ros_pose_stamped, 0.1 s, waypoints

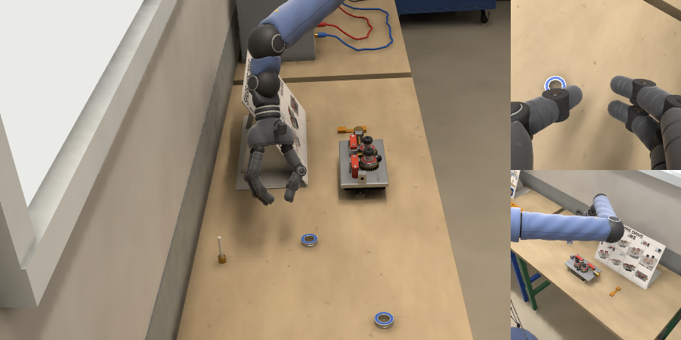R 811 -89 128, -4 62 -78, 95 26 17, 29, tips 0 -27 176, 15 25 178, -15 25 178. Base. Camera 829 1416 1124, 2 -85 -52, -100 3 -8
pose: {position: {x: 0.8107, y: -0.0887, z: 0.1284}, orientation: {x: -0.550, y: -0.768, z: -0.255, w: 0.206}}
gripper: {position: 0.0292}
thumb: {thumb_x: 0.0000, thumb_y: -0.0266, thumb_z: 0.1762}
index: {index_x: 0.0152, index_y: 0.0251, index_z: 0.1780}
middle: {middle_x: -0.0152, middle_y: 0.0251, middle_z: 0.1782}
base: {forward: 0.0000, left: 0.0000, turn_left: 0.000}

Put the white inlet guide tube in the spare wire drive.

pose: {position: {x: 0.9105, y: -0.0497, z: 0.1177}, orientation: {x: -0.485, y: -0.770, z: -0.338, w: 0.240}}
gripper: {position: 0.0289}
thumb: {thumb_x: 0.0000, thumb_y: -0.0267, thumb_z: 0.1761}
index: {index_x: 0.0152, index_y: 0.0252, index_z: 0.1779}
middle: {middle_x: -0.0152, middle_y: 0.0252, middle_z: 0.1781}
base: {forward: 0.0000, left: -0.0001, turn_left: 0.000}
